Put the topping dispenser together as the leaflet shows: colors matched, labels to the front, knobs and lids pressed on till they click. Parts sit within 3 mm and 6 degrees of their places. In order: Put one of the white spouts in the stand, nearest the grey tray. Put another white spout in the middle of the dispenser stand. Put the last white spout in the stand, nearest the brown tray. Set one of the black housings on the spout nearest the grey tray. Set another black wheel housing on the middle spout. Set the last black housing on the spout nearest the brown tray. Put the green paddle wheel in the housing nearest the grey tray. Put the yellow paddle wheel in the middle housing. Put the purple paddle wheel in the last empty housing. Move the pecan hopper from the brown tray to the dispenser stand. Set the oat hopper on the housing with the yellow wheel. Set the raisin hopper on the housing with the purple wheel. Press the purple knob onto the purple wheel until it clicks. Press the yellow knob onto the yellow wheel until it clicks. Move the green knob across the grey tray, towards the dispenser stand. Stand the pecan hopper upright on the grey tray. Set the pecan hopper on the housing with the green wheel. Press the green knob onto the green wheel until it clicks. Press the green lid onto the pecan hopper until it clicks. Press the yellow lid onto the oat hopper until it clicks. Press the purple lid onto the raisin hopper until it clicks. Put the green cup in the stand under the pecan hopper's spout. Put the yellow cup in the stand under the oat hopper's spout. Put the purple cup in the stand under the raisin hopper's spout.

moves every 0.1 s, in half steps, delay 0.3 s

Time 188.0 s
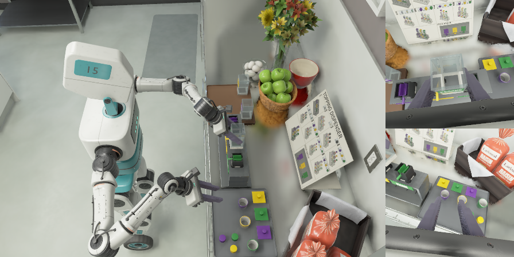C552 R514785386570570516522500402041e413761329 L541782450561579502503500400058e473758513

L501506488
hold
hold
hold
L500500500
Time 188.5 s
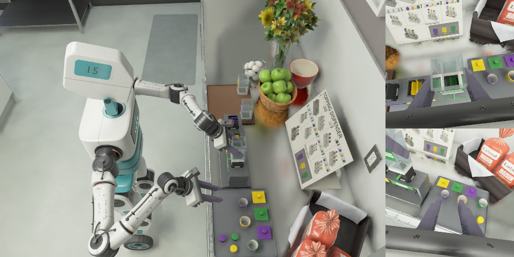C552 R514785386570570516522500402041e413761329 L541785440562579501502500400058e471758504

L502502499
L504504498501498502500
L503508501
L500510500
L500512500
L500510500
L498506501
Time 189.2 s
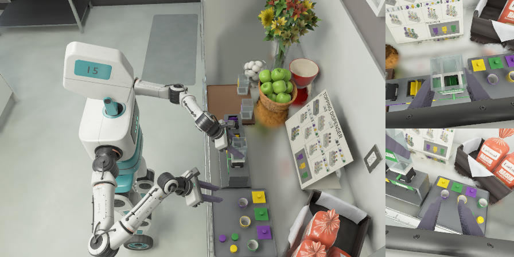C552 R514785386570570516522500402041e413761329 L542787440561579502503500400058e470759503

hold
hold
L501502502500500500526
hold
hold
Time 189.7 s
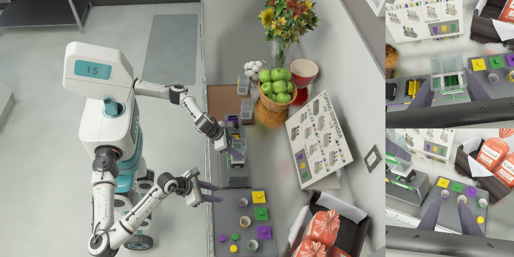C552 R514785386570570516522500402041e413761329 L542788440562579502503500400058e471760504

hold
hold
L499500498
hold
hold
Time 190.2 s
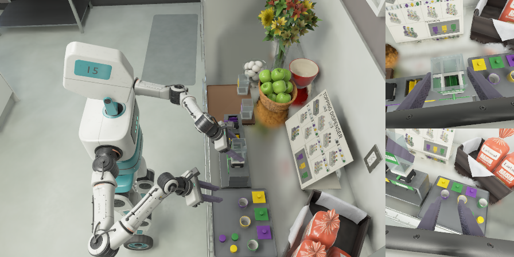C552 R514785386570570516522500402041e413761329 L542789440562579502503500400085e471760504

hold
hold
hold
hold
hold
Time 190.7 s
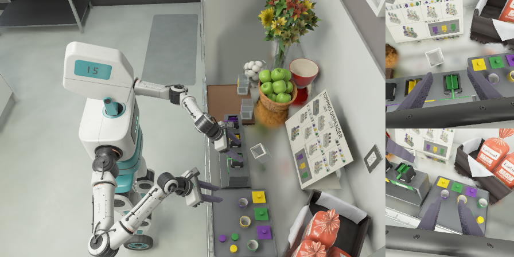C552 R514785386570570516522500402041e413761329 L542789440562579502503500400084e471760504

hold
hold
hold
hold
L498500501
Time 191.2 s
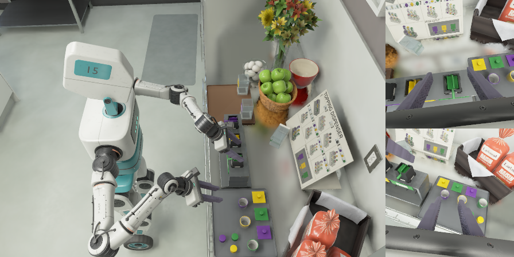C552 R514785386570570516522500402041e413761329 L542789440562579502503500400084e471760504

L484496499
L466496498
L446498497
L431500499e506494522
L431502508e507480534
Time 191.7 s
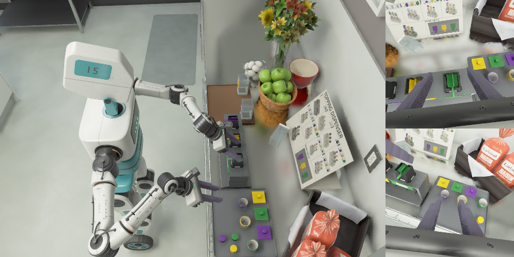C552 R514785386570570516522500402041e413761329 L538788440562579502503500400084e471761505

L438504524e508478540
L453506546e509484558
L469508565e508480574
L483508583e503468591
L491510595e498482600
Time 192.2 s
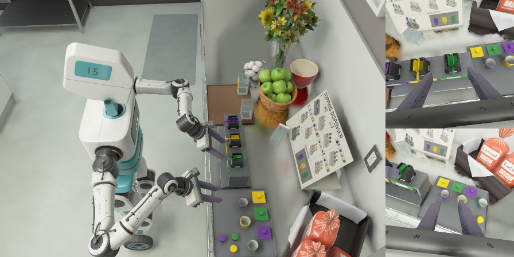C552 R514785386570570516522500403041e413762329 L521789445562578501503500400084e473758516

L497510603e494504600
R500500500 L501512607e486512599
L507512609
L509512610
L512512611
